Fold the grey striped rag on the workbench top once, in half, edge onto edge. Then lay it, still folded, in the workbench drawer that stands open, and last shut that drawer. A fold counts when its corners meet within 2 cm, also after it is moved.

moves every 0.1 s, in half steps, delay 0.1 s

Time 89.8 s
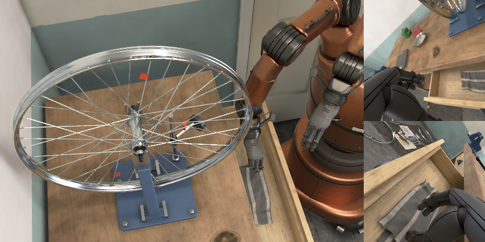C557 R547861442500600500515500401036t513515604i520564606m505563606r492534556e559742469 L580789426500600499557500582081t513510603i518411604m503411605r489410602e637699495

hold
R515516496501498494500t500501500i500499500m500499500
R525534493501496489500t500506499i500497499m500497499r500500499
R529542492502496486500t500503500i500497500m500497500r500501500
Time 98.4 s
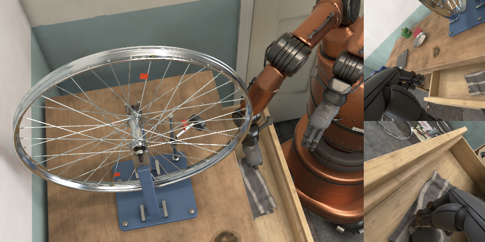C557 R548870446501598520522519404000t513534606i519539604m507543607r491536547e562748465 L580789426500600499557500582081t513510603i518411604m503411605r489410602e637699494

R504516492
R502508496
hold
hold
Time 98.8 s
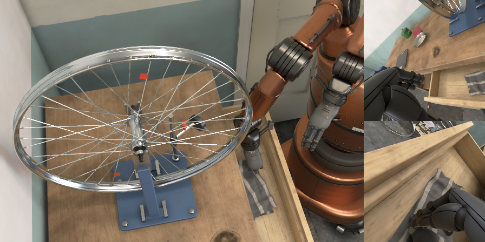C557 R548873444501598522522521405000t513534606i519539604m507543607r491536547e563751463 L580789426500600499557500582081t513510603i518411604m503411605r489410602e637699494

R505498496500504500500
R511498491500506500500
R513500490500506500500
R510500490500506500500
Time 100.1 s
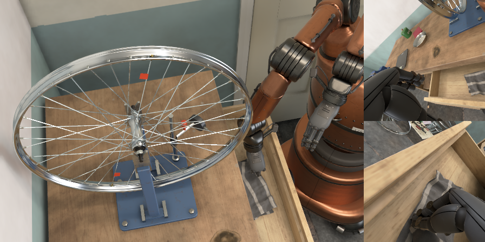C557 R551873442502598522517521404000t513534605i520542606m506547606r492535550e565751462 L580789426500600499557500582081t513510603i518411604m503411605r489410602e637699494

R500500503t500485499i500517499m498514499r500500505
R500500503t500493499i499509499m499505500
R500500503i500505500r500499502
R500500503
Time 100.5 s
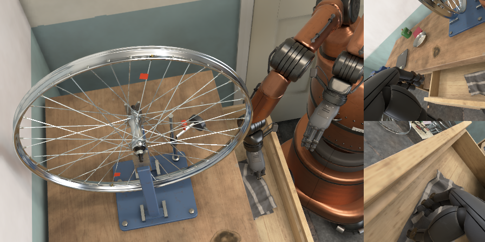C557 R551873443502598522517521404031t513518605i520561606m505562605r492534556e564751462 L580789426500600499557500582081t513510603i518411604m503411605r489410602e637699494

R500500503m501499500
R500500503
R500498503497500500500t500501500
R498482504492500499500m500499500
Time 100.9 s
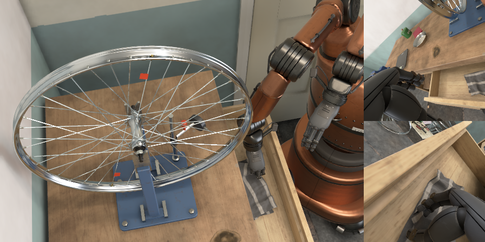C557 R550873443502598521517520404031t512517605i520561606m506561605r492534556e564751462 L580789426500600499557500582081t513510603i518411604m503411605r489410602e637699494

R498466504485502497500
R498462504482500496500
R498468504483500498500
R498480504
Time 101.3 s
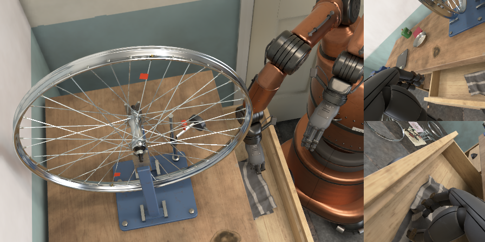C557 R550867444504599510517510402030t513518605i520561606m505561605r492534556e562747465 L580789426500600499557500582081t513510603i518411604m503411605r489410602e637699494

R500492503497500500500
R500498500
hold
hold
R500504510508500501500
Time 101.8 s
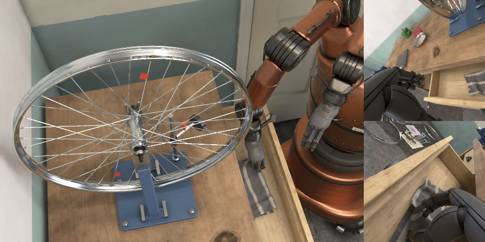C557 R550865444504600508517507402030t513518605i520561606m505561605r492534556e561745467 L580789426500600499557500582081t513510603i518411604m503411605r489410602e637699494

R499510518517500502500
R499514518520500502500
R499516516518500504500
R500520510512500503500
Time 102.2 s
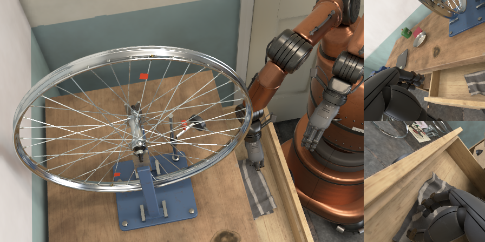C557 R549868448502598521517520403030t513518605i520561606m505561605r492534556e563746464 L580789426500600499557500582081t513510603i518411604m503411605r489410602e637699494

R501522504508500501500
R501514502
hold
hold
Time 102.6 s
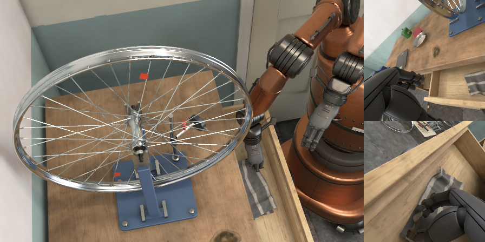C557 R550871449502597524516524404030t513518605i520561606m505561605r492534556e564748463 L580789426500600499557500582081t513510603i518411604m503411605r489410602e637699494

Ri498497500m498503500
Ri498498500
Rm498504500
Ri499498500m499504500
Ri500498500m500504500
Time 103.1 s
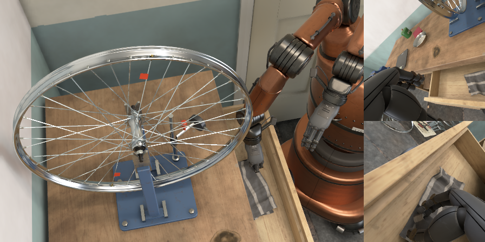C557 R550871449502597524516524404031t513518605i518559606m503565605r492534556e564748463 L580789426500600499557500582081t513510603i518411604m503411605r489410602e637699494

Ri500498500m500504500
Ri500498500
Ri500498500
Ri500498500
Ri500498500
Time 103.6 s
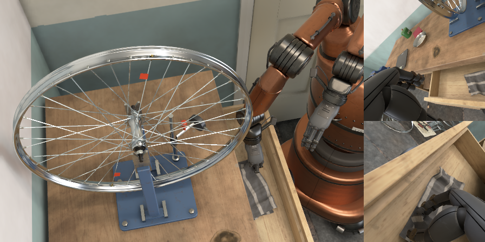C557 R550871449502597524516524404031t513518605i518555606m503569605r492534556e564748463 L580789426500600499557500582081t513510603i518411604m503411605r489410602e637699494

Ri500498500
Ri500498500
R500498500i500498500
R500488497494500499500i500498500
R502476496489500499500i500497500
R502472496486500498500
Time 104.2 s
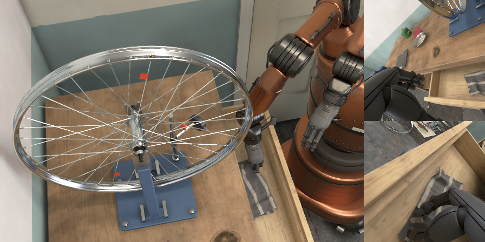C557 R550870448502598521517521404029t513518605i518553606m503569605r492534556e563746464 L580789426500600499557500582081t513510603i518411604m503411605r489410602e637699494

R499474496489500499500
R499484498494500499500
R500494500497500500500
hold
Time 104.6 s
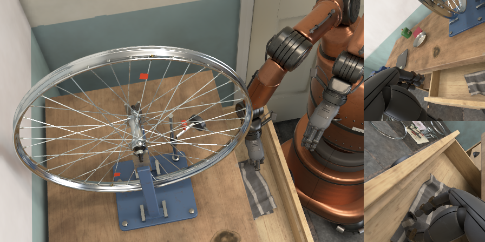C557 R550865448503599515517514402028t513518605i518550606m503569605r492534556e562744466 L580789426500600499557500582081t513510603i518411604m503411605r489410602e637699494

hold
R500500500
hold
R501504494503500500500t500504500i502506500m502488500
R498510484510500503500t500504499i502504499m502498499
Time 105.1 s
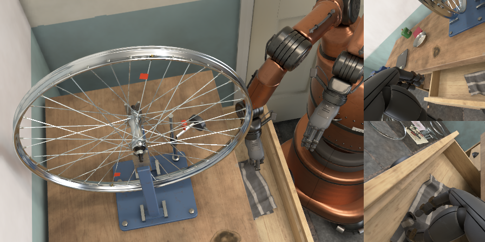C557 R550866447503599515517515403027t513519605i518551606m504567605r492534556e562744466 L580789426500600499557500582081t513510603i518411604m503411605r489410602e637699494

R497516477514500505500t500503500i502505500m502497500
R498516474515500506500m500495500
R498518478514500505500m500496500
R496520485510500503500i500501500m500495500
